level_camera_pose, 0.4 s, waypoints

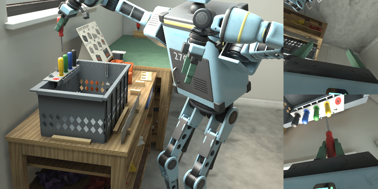R -373 234 1429, -53 84 11, -19 0 -98, 25. L 181 320 1058, -21 98 0, -3 0 -100, 110. Base. Camera 703, 2 36 93, 100 -5 0
R407559607447584511481500402025 L545580515479598500497500400110 B500500500

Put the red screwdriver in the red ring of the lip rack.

R402576591446584508485500401012 L545580514479598501497500400110
